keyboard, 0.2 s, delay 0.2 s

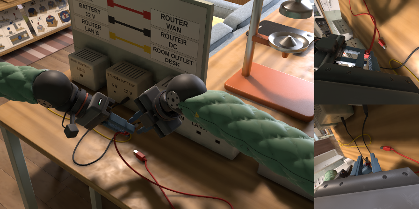R -42 617 746, -53 74 41, 58 67 -46, 24. L -67 618 726, 82 57 -2, -51 75 42, 14. Base. Camera 721, 1 60 80, 100 -1 0

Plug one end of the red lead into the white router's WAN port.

R> d30 r15 s25 k5 e10 L> d13 f7 w5 i3 j4 x14
